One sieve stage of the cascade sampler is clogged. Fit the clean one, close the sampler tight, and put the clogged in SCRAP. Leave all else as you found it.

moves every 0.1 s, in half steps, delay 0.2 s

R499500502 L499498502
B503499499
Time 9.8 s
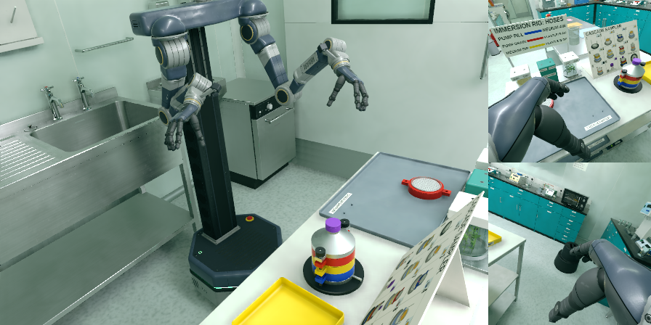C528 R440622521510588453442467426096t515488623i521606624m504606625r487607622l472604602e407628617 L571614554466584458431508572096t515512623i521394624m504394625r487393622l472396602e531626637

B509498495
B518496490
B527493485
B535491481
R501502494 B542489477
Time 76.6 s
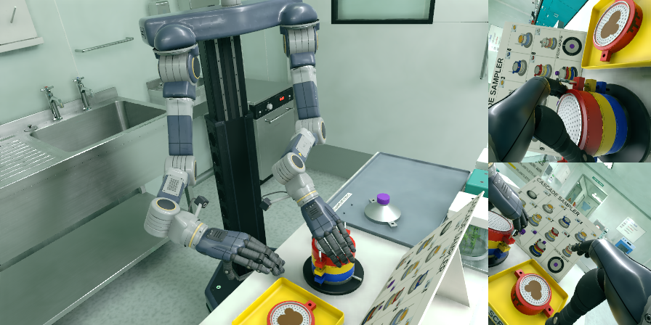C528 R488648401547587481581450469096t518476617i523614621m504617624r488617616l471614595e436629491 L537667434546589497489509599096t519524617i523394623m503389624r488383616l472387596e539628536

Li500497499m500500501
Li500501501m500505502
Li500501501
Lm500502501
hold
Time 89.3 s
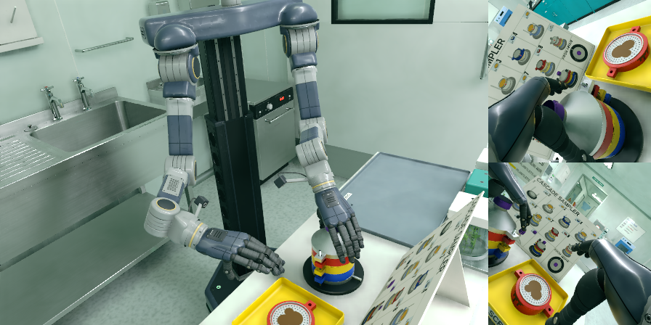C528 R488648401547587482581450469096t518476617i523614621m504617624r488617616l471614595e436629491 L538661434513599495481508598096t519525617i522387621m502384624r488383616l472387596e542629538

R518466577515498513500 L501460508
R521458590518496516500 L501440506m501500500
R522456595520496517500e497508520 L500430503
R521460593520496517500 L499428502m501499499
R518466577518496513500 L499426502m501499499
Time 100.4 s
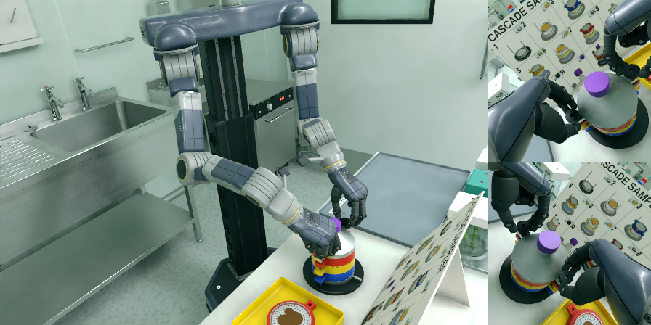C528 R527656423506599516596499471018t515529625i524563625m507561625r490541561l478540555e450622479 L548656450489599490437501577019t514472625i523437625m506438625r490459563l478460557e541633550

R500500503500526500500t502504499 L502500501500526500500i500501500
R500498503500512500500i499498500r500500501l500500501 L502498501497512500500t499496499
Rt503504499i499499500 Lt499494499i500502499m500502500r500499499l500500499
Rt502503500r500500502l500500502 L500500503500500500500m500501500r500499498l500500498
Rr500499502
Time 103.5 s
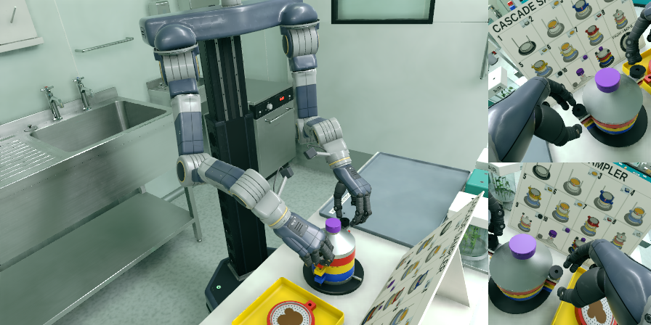C528 R525656418519595524578500437034t515522625i524571626m507571626r490540566l479539559e450624482 L551656454481596479426500567033t515477624i524430625m506429625r490460566l478461560e540635557

R530498537 L480498520
R534496545t504501500 L473498490
R516496546t509504500 L471498469
R472498539t510509499 L464496461i501501500
R443502517t503504499 L474496454i501506499
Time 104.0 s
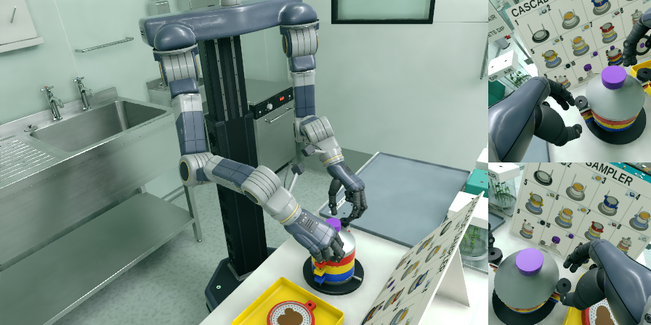C528 R532655426520595524578500437036t514520625i524571626m507571626r490540566l479539559e451626485 L548656455481595476421500562036t515477624i523424626m506429625r490460566l478461560e540635558

R449504488500500500500t499501500e479504502 L505496442i501507499
R461504469t498499500m499496499 L526498457i500502500
R462504464m498492498 L534502500
R486502465i498492499m499495499 L532504534i500499500
R531498468i499491498m500499499 L537502544t496498500
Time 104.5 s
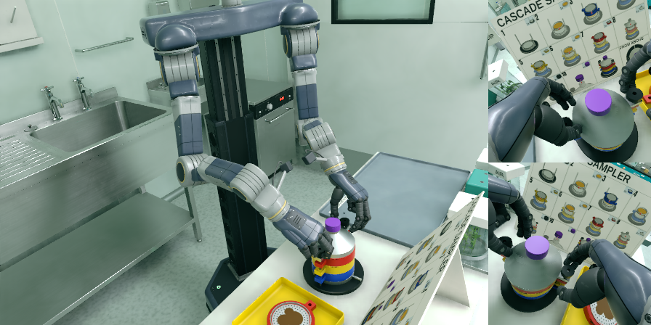C528 R522656423520595524578499437037t515523624i525578626m507572626r490540566l479539559e446627487 L549656444480595476422500563034t516478625i524430625m506429625r490460566l478461560e541634550

R556496484i500498499m500501500 L523500549t493495499
R551498515i500501500 L492500559t493492499
R536498536 L465500541t498497499
R532494544 L462500502t501500500
R512496544t509505500 L467498474
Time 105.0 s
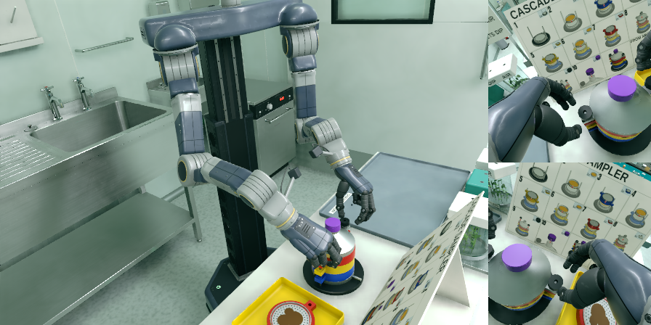C528 R529656420519595524578500437035t509520624i523570625m506571625r490540566l479539559e451624482 L551656457480595476422500563032t513476624i524429625m506429625r490460566l478461560e539636561

R472498539t510510500 L463494463
R444502519t503504500 L477494453i501507499
R449504488t499501500 L507496443i500508499
R459506468t498499500 L528498459i500503500m501503500
R462504464m500492498 L533502499i500500501
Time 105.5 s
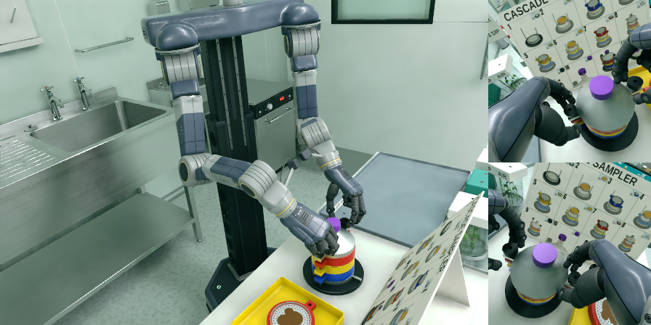C528 R526656428520595524578499437035t517524624i523571625m507577626r490540566l479539559e447628489 L546656448480595476422500563033t515477624i524429625m506428625r490460566l478461560e540634550

R483502465i499492499m500496499 L532504531i500499500
R531498468i499492499m500499500 L536502542
R558496485i500498500 L525502551t493495499m500499500
R551498515i500501500m500501500 L494502560t493492499
R537498534m500501500 L465500541t498496500
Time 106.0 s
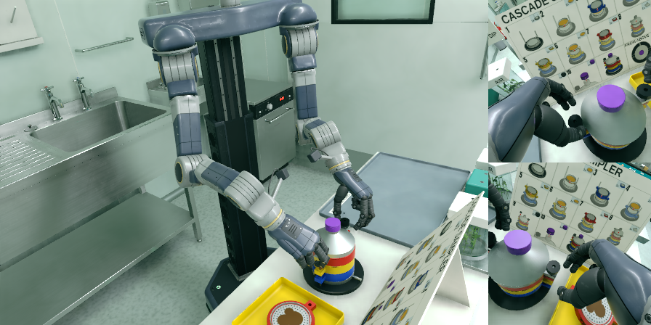C528 R524656418520595524578500437032t515523624i524570625m506570625r490540566l479539559e450624481 L553656451480595476422500563037t517482625i524430625m506430625r490460566l478461560e540635556

R532494544 L460498500t501500500
R511496545t510505500 L467496474
R472498539t510510500 L463494463
R445502517t503504500 L476496455
R451504489t499500500 L507496443i500508500
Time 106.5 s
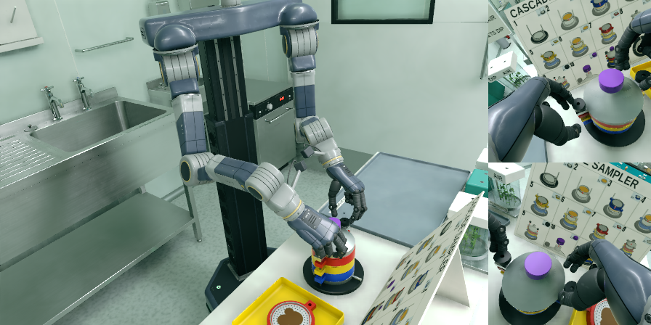C528 R529656427519595524578500437033t516523624i524571625m506571625r490540566l479539559e449628487 L546656453481595476422500562036t514477624i524424626m506428626r490460566l478461560e540635556

R458506469 L528498459i500502500m500503499
R460504463m499492499 L533502499
R484502464i498492499 L531504533i500499500
R532498466i498491499m500499500 L538502543
R558496485i500498500 L525502551t494495499
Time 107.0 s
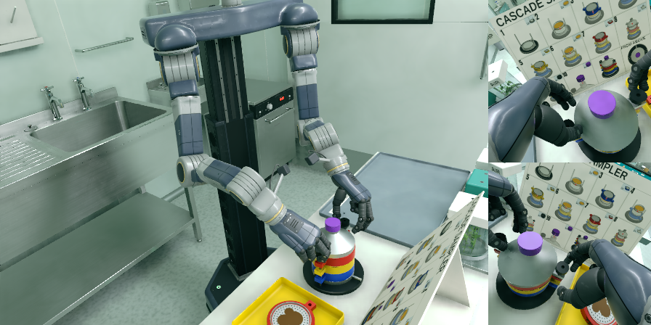C528 R520657421520595524578500437034t515523624i524574625m506571625r490540566l479539559e447627486 L550656446480595476423500563035t519480625i524430625m506429625r490460566l478461560e541634552

R550498517i500501500m500501500e513492489 L492500558t494492499
R536498536 L465500541t498497500
R532494544 L462498502t501500500
R512496544t509505501 L467498474
R472498539t509510500 L463496463
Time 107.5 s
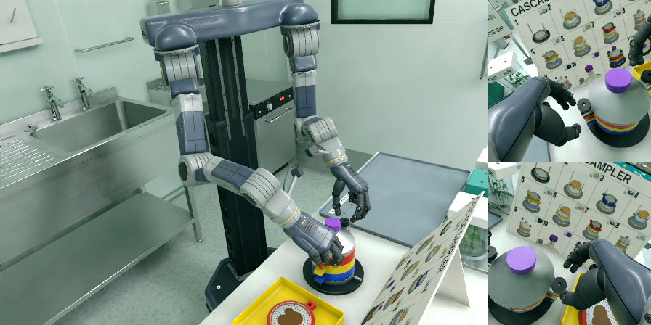C528 R530656422519595524578500437039t507516624i523571625m506571625r490540566l479539559e451625483 L549657457481595476422500563032t514476624i524429626m506429625r490460566l478461560e540636560

R444502519t503504500 L477494453i501507499
R449504488t499501500 L505494442i500508499
R459506468t498499500 L526498457i500502500
R462504464i500498500m499492498 L534504500
R477502471i499492500 L531504533i500499500
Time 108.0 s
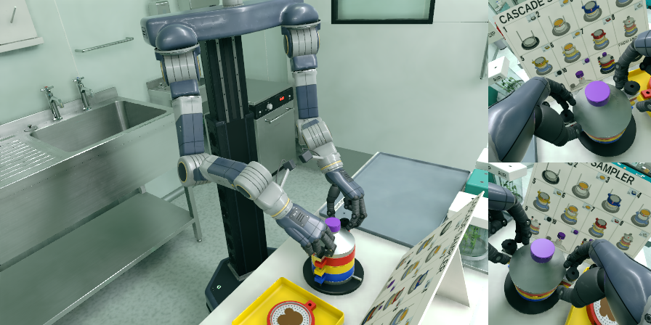C528 R524656426520595524578499437037t516524624i525575626m507576626r490540566l479539559e447628488 L547656445481595476422500563032t515477624i524430625m506429625r490460566l478461560e541633549

R509498482i499491499m500499500 L535502543t496498500
R526496492i500498500 L529500541t493495500
R520498497i500501500m500501501 L507500538t493493499
Rm500501500 L488500526t498497499
L486500512t501500500
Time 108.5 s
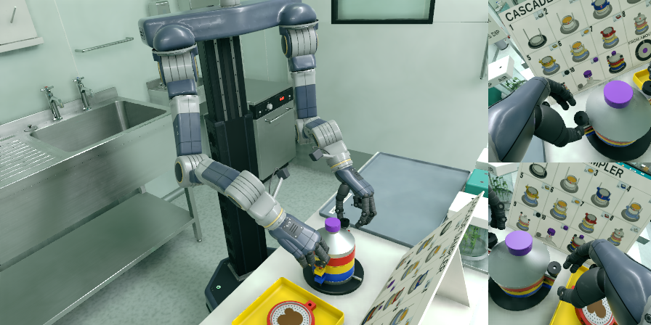C528 R523656419520595524578500437032t515523624i524569625m506570625r490540566l479539559e448625484 L554656452480595476422500563033t515478625i524430625m506429625r490460566l478461560e540635557

hold
hold
L502498501
hold
hold
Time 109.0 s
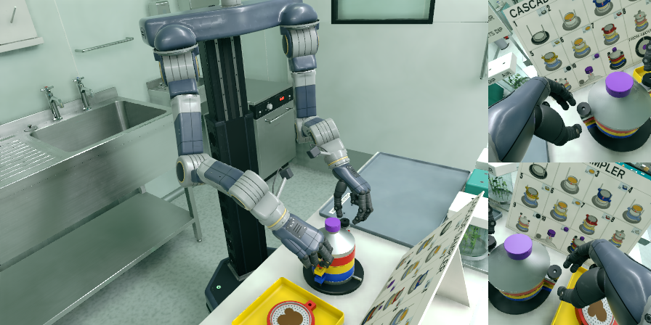C528 R523657419520595524578500437033t515523624i524571625m506571625r490540566l479539559e448625484 L552657455480595476422500563033t515477625i524430625m506429625r490460566l478461560e540636559

L500498503
L500498503
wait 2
R515498493 L491498516
R529500487 L481498526
R532498506 L475498507
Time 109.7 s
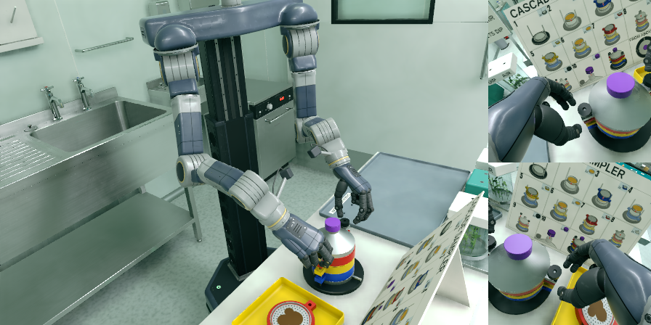C528 R524657418520595524578500437033t515523624i524571625m506571625r490540566l479539559e449625483 L551657456480595476422500563033t515477625i524430625m506429625r490460566l478461560e540636560

R529498531 L474498478
R530496540 L469496465
R530496544t508502500 L464494461
R492496544t512508500 L493494452i501507499
R451496533t509510499 L522498447m501504500
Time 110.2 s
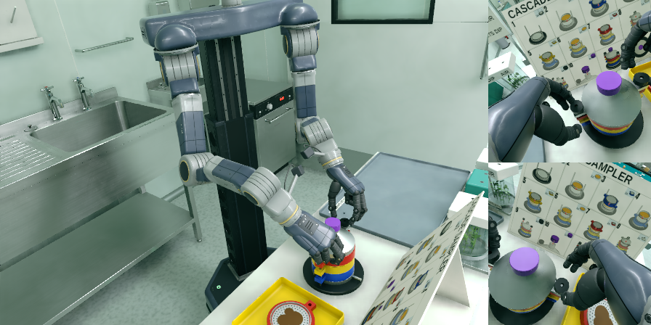C528 R532656424519595524578500437040t510516625i524571625m506571625r490540566l479539559e451625484 L545656451481595476422500562036t515477625i524427626m506425626r490460566l478461560e540635555

R445502504t501502500 L535502479i500501500
R462506477t498500500 L530502520i500499500
R465504467m499492499 L533502539
R466502465t498499500i498495499m500493498 L534502545t493497499
R505502466i498491499m500498500 L509500556t490492499
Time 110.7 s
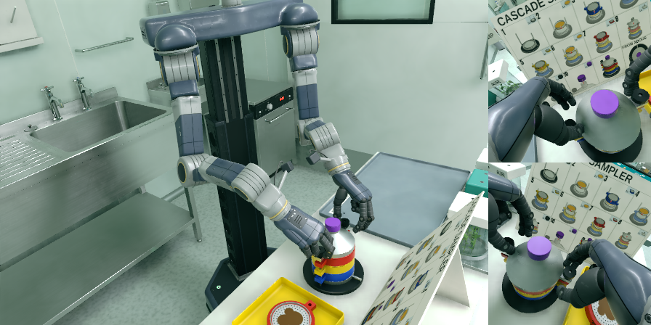C528 R523656424520595524578499437036t516524624i526577626m506573626r490540566l479539559e447628487 L551656447480595476423499563037t523482625i524430625m506429626r490460566l478461560e541634552

R551500471 L473498557t494491498
R556498499i500499500m500501500 L462500522t500498500
R537498527i500501500m500501500 L469500482t502501500
R530496540 L468496466
R530496544t507502501i500501500 L463494463
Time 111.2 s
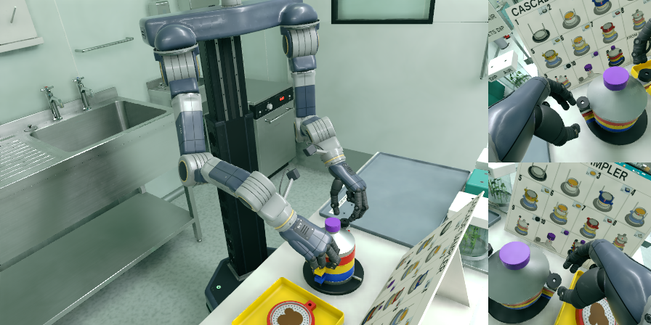C528 R528657419519595524578500437033t511522624i524569625m506570625r490540566l479539559e451624482 L549657456481595476422500562032t513476624i523429625m506429626r490460566l478461560e540636559

R494496542t511508501e484516525 L493496452i500507500
R452498532t508510500 L525498446
R444502506t501502500 L537500480m500503499
R461504479t498500500 L530502520i500499500m500501500
R465504467m499492498 L533502539i500499500
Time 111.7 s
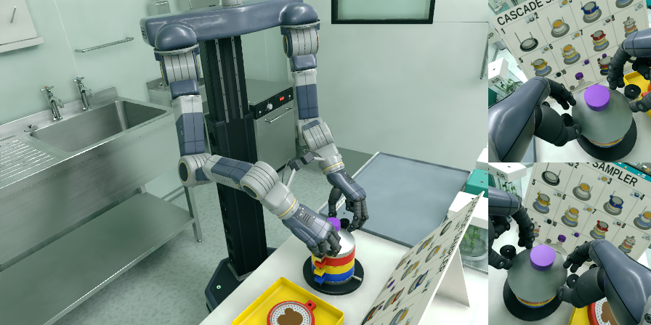C528 R526656428520595524578499437034t517524625i524571625m507577626r490540566l479539559e447628489 L549656444480595476422500563033t515478624i524430626m506429626r490460566l478461560e541633549

R467504464i498494499m500492498 L534502545t493496500
R508502466t500499500i498491499m500498500 L509500556t491491499
R551498471m500501501 L471500556t495492499
R553498499i500499500 L462500522t500498500
R537498527i500501501m500501500 L467500484t501501500
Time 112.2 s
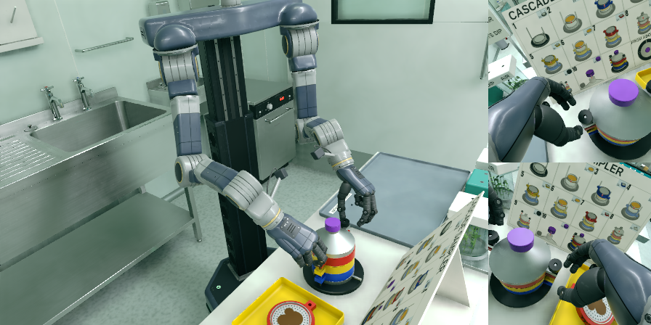C528 R523657419520595524578500437032t515523625i523570625m506570625r490540566l479539559e449624482 L552656455480595476422500563032t514477624i524429626m506430626r490460566l478461560e540636561

R532496538 L468494466t502501500
R530496544t507503500i500501500 L464494461t501501500
R492496544t510509500 L494496451i500508499
R452498532t507510499 L522498447
R445502504t501502500 L537500480i500501500m500502499
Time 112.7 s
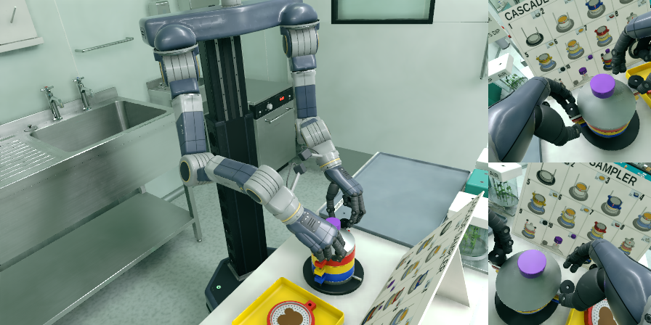C528 R532656425519595524578500437036t514520625i523571626m506571625r490540566l479539559e450627486 L545656450481595476422500563035t515477624i524428626m506425627r490460566l478461560e540634552

R459504478t498499500 L530502520i500499500
R462506467m499492498 L533502539
R468504466i499494499m499493498 L534502545t493497499
R505500469i498490499m500498500 L509500556t490492499
R546498474m500501500 L473498557t494491499
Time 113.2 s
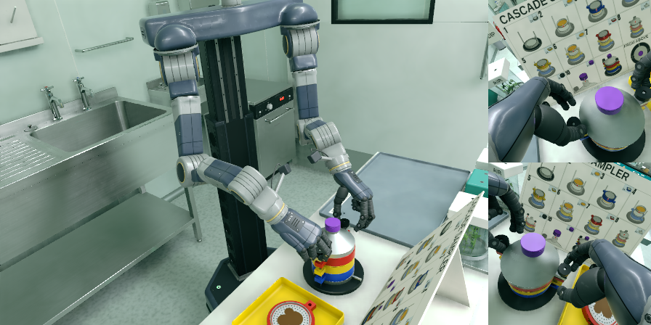C528 R520657422520595524578499437036t515523624i525577626m506571625r490540566l479539559e447627487 L552657449480595476423500563040t521485625i524429625m506430625r490460566l478461560e541635555

R550498502i500499500 L463500523t499498500
R536498529i500502500m500501500 L467500484t502501500
R530496540 L468496466
R528496540t505503500i500501500 L464494461
R496496532t506506500 L492496450i501507499
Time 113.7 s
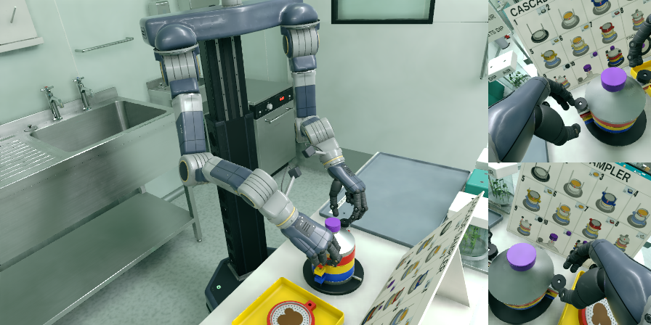C528 R529657422519595524578500437037t510519624i523570625m506571625r490540566l479539559e451625484 L548657455481595476422500562034t514477624i523424626m506430625r490460566l478461560e540635557

R460498520 L520498445i500505499e518486449
R454502496t500501500 L535500479i500501500
R466504475 L532502521
R469502468 L532504541
R469500468m500498500e489488477 L535502543t494498500
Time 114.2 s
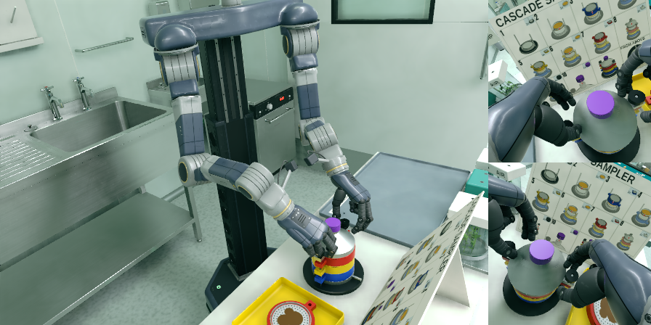C528 R525657425520595524578500437034t516523624i524572625m506573626r490540566l479539559e448628488 L550656445480595476423500563034t518478625i524430625m506429625r490460566l478461560e542634551

R493498480i499495500 L519500539t492492499
R516498492t500499500i500499500 L492498531t495492499
R517498497 L486500519t500498500
Lt501501500
hold
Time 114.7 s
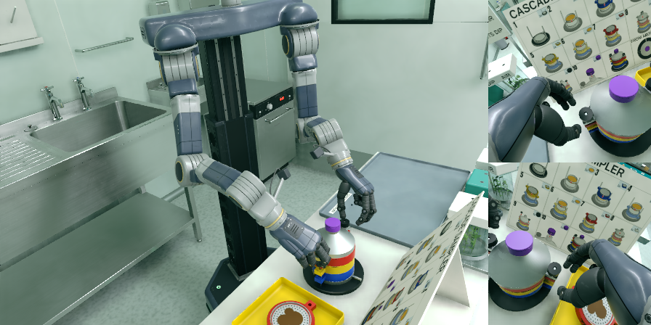C528 R523657419519595524578500437032t515523624i523570625m506570625r490540566l479539559e448625483 L552657454480595476422500563031t513476624i524430625m506429625r490460566l478461560e541635559

Lt501501500
hold
hold
L498500503
hold
hold
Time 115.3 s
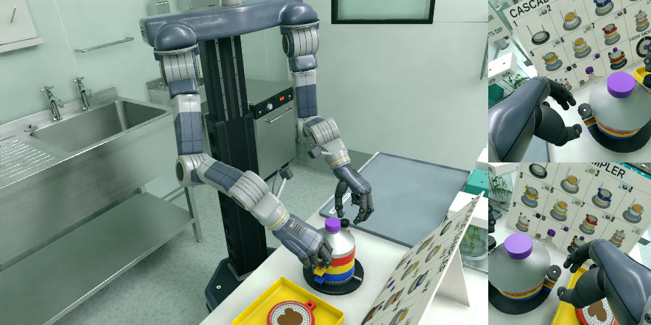C528 R523657419520595524578500437033t515523625i523570625m506570625r490540566l479539559e448625483 L552657455480595476422500563033t515477624i524430625m506429625r490460566l478461560e541635559

hold
R512500497 L495498514
R523500492 L487498521
R527498510 L480498500
R528496533 L476500475
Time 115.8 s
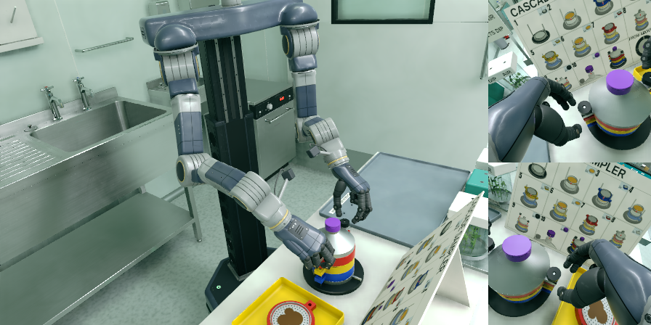C528 R525657418519595524578500437033t515522625i523571625m506570625r490540566l479539559e449624482 L551657457480595476422500563033t515477624i524430625m506429625r490460566l478461560e540636561

R530496540 L470496466
R528494540t504502500 L468494466
R496494532t505506500 L490494460
R463498523 L512496457
R455502497t500501500 L525500486
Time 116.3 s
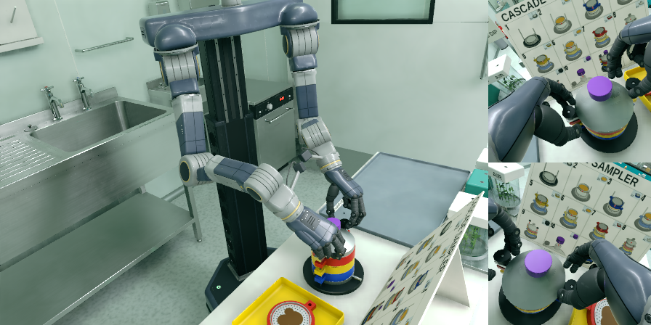C528 R529656427519595524578500437033t515523625i524571625m506570625r490540566l479539559e450627486 L546656447480595476422500563033t515477624i524429625m506429625r490460566l478461560e542634552

R465504474 L528504523
R468504466 L530502540
R469500468 L532502544
R489498477i499495499 L513500547t495495499
R517498490500496500500 L482498544
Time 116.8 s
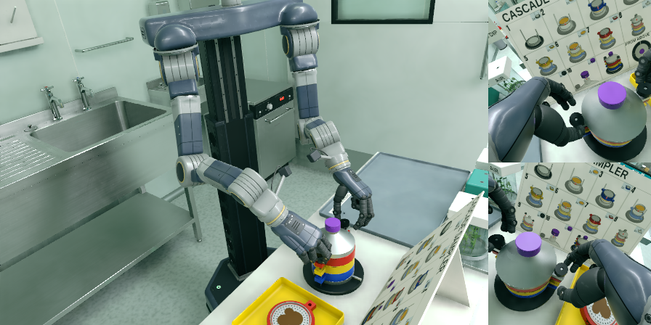C528 R521657421520595524578500437033t515523625i524572625m506571625r490540566l479539559e447627486 L553657452480595476422500563035t516479625i524429625m506429625r490460566l478461560e542635556

R523498502500478500500 L471498513t500499500
R516498512500462500500 L470500480
R513498512500454500500 L470498466
R513498512500452500500 L466494462
R511496513500454500500 L485494457
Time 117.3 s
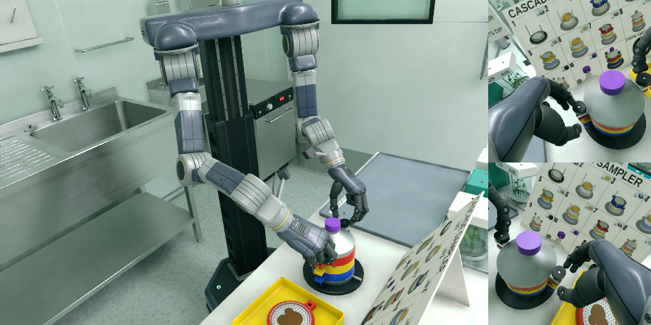C528 R525657422512595529593500462032t515523625i524570625m506570625r490540566l479539559e450621478 L547656452481595476422500563033t515477624i524427626m506429625r490460566l478461560e541635556

R509496514500458500500 L512496457
R506496512500474500500 L528500489
R504498508500490500500 L531504525
L532504541
L534500542
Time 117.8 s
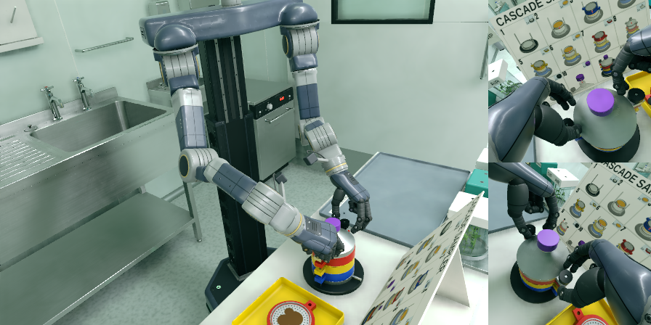C528 R527657424504595531599500487032t515523625i524570625m506570625r490540566l479539559e454615471 L550657448480595476423500563035t519480625i524429625m506429625r490460566l478461560e542634551

L518498536t494495499
L491500526500496500500t498498499
Ri500501501 L481500509500480500500
L482498494500462500500t501500500
L484498488500454500500
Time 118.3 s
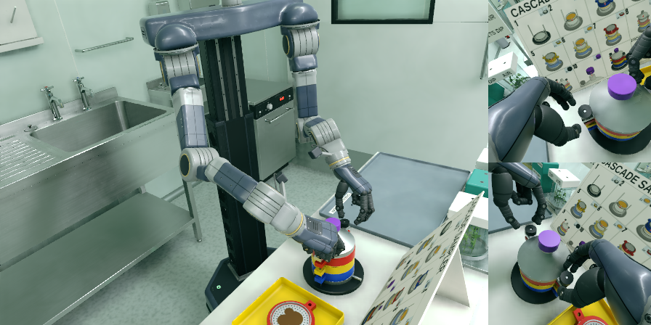C528 R527657424504595531599500487032t515523625i523570625m506570625r490540566l479539559e455615471 L551657454483595474416500554032t514477624i524430625m506429625r490460566l478461560e541635557

L484498488500452500500
L485498489500452500500
Ri500501500 L488496489500456500500
L492498494500474500500
hold
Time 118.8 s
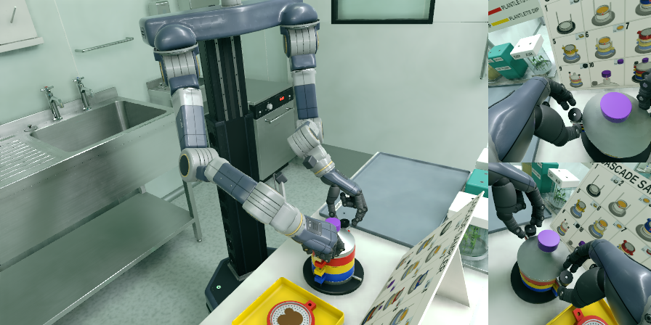C528 R527657424504595531599500486032t515523625i523570626m506570625r490540566l479539559e455615471 L548657450494595469402500517032t515477624i524430625m506429625r490460566l478461560e539632545

hold
Ri501501499 L500498503500500500500
hold
Rt500505500i500496500m500496500 Lt500497500i500504500m500504500
R499502502i500490501m500495500 L502502501t500491500i500505500m500505500
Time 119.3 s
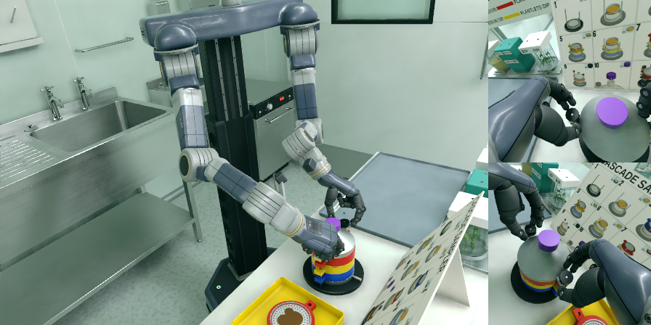C528 R527657424504595531599500486033t515523625i524571625m506570625r490540566l479539559e455615471 L548657450496595469401500514032t515477624i524430625m506429625r490460566l478461560e539632544

R499506502t500505500m500495500 L500506503t500496500i500505500m500505500
Rt500505500m500495500 Lt500497500i500505500m500505500
R499504504t500508498i499495499m500496499 L500502503t500501500i500501500m500501500
Rt502526490i497486495m499489495r500500498l500500498 Lt502481494i498509497m500509496r500499498l501499499
R499504504500502500500t505540480i496479491m499483491r500500497 L499500502500502500500t505462482i497518492m499517491r500500497l501500497
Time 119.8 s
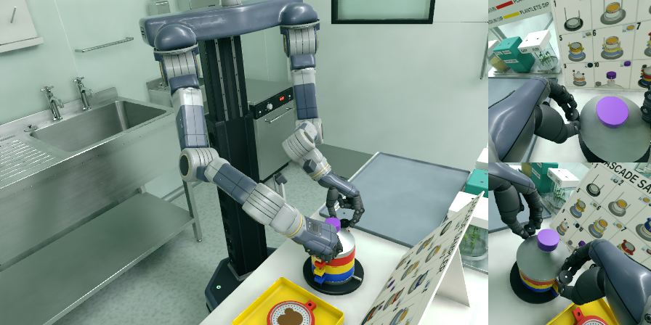C528 R527657423504595531599500486019t515529625i524563626m506563625r490540566l479539559e455615471 L548657450496595469401500514021t515472624i524436626m506435626r490460566l478461560e539632544

R499504504500516500500t505534484i497481492m499486493r500500497l501500497 L499500502500514500500t507453473i497524489m499524487r500500497l501500497
R499502504499530502500t505531487i498482493m500488495r500500497 L502498501500528500500t507455474r500500497l501500497
R499502504499534502500t505528488i498484494m500490495r500500497l501501498 L505500504500534500500t508456474i495521491m501526487r500500497
R499502504500536500500t504525490i497486495m500491496r500500497l500500498 L506498505499536502500t508459477i492514494m506524488r500500497l500500498
R499502504500536500500t504520493i497488496m500493497r500500497l500500498 L507496500499536502500t505466482i490514494m505517492r500500497l500500498
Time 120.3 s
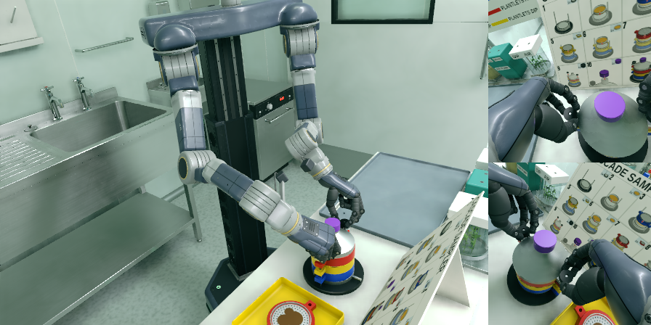C528 R527657424510595529594500466016t514531624i525562626m506562624r490540561l479540555e452620476 L547658451490595472406500534010t517465623i531440624m502438624r490460561l479461555e540633548

R499502504500536500500t505517494i497489496m500494497l500500498 L506496492497536500500t499474488i490516494m503514494l500500498
R499502504500536500500t505515495m500494498r500501497l500501498 L503496492496536502500t495481493i494515495m503509496r500499497l500499498
R499502504501536498500i498490496m500495498l500501498e488520531 L500494493496536502500t491484494i497513496m503504498l500499498
R501502506501536498500t505521493i498487496m500493497 L499494492496538502500t489486495i497512496m502501499
R499500504500536500500t506528489i498485494m500490495r500501499l500501499 L496494492496538502500t488488496i497511497m502499501r500499499l500499499
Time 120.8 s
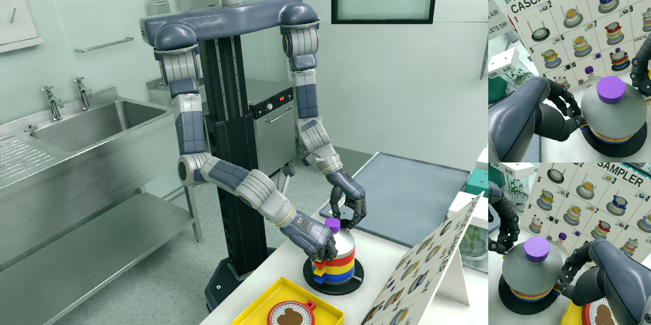C528 R527657424519595524580500439017t514530624i523562625m506562624r490541557l479541552e449626485 L549658451482596477420499560014t523467624i525434626m504442623r490459557l478460552e541635554

R501500506500536500500t507532486i497482493m500488494 L496492492496538502500t487485494i497515495m502499501
R501500506500536500500r499501499l500501499 L496494492496538502500t489479491i496518494m502501500r500498499l500499499
R501500506500536500500t508533486i497481493m499487495r499501499 L493494492496540502500t499480492
R501500506500536500500t508532486 L494496495497538500500t505480493i497519494m501501501
R501500506500538500500t508531487i497482493r500501500 L494496495497538500500t507480493i497519493m501502501
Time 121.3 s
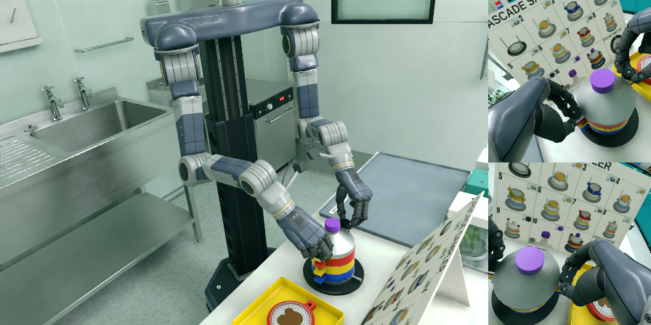C528 R527657424526595517555500417016t513531623i524562625m506562624r490542556l478542551e448630493 L549658451474595484445499583010t509464622i524435625m506443622r490458556l478458551e543635556

R499500504500534497500t509527489i497485494m500488494 L494496495497536500500i497519493
R500502503500522497500t510524491i497487495m500489495 L492496497497522500500t506482494i497515495m501499502
Rt510521493i497488496m499490496 Lt505485495i498513496m501495503
Rt510520494i497489497 L490496497499504502500t505489497i498512497
Rt509519494i498490496 Lt505492498i498510497m501495502
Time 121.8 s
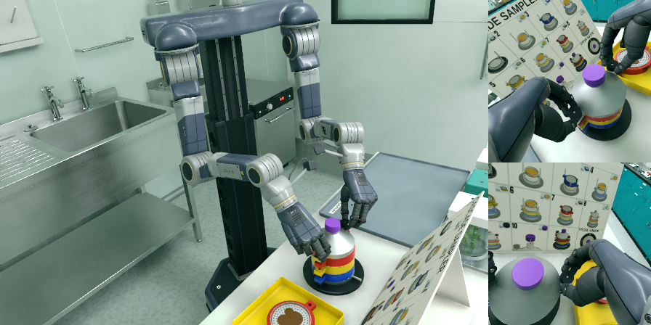C528 R527657424530595510535499406017t512530624i524561625m506564625r490543556l478542551e449632497 L550658451472595489464500593011t511465623i524435626m506444623r490457556l478458551e544634554

Ri498490496m500491496 Lt505494499i498509498m500494503
Rt505514496i499493497m500493497 Lt503496499i499506498m500496502
Rt502505499i500498500m500498499 Lt501498500i500502500m500499501
R498500503502500501500t500499500i500501500m500501500 Lt500500499i500499500m501500500
Rt500498500i499502500m500502500 Lt500501500i500498500m501498500
Rt500497500i499503500m500503500 Lt500503500i500497500m500496500
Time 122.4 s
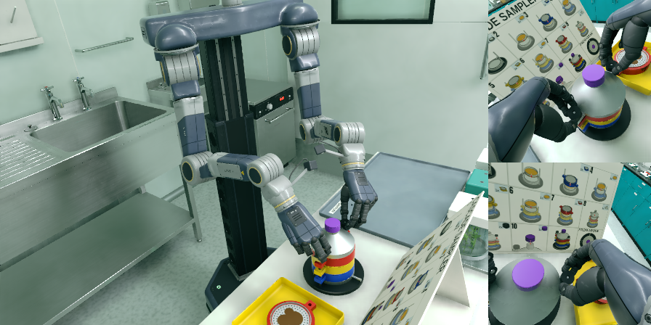C528 R527657424529595510535499406018t515530624i524561626m506564625r490543556l478542551e449632497 L550658450471595489465500594013t511467624i524434626m506444623r490457556l478458551e545634554

Rt500495500i500504500m500504500 Lt501504500i500496500m500494501
Rt501493500i500507500m500505500r500498503l500498504 Lt503507500i500496499m500487502r500500503l500501504
Rt501493501i500505500m500502501r500498506l500499503 Lt503506501m501486503r500501504l500501503
Rm500501500r500500505l501498505 Lt503504501i499498499m501487502r500502507l501502505
Rt501496501r500500503l501500503 Lm500497501l500500503
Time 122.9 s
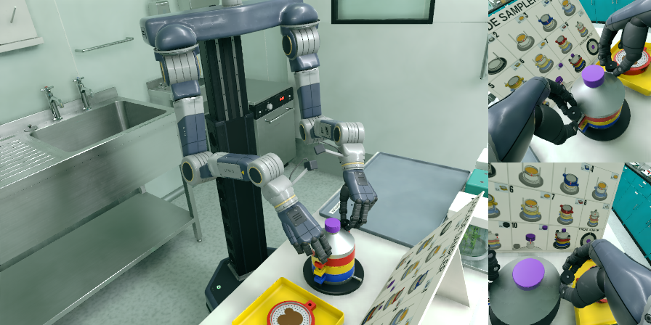C528 R527657424529595511535500406030t514524624i523569626m506570625r490541559l478540554e449632497 L549657450471595489466500594028t513475624i524431625m506432624r490458559l478459553e545634554

R500500503500496500500r500500502l500500503 L498500503500496500500m500502500r499499503l500499503
R502500501500476500500r500500502l500500502 L498500503500476500500r500500502l500500502
R501500498500456500500r500500502 L498498503500454500500i501499501r500500502
R500498497500446500500r500500502l500500501 L498496503500446500500
R500496497498444499500t500501500l500500501 L498496503500444500500i500501500r500501501l501500501
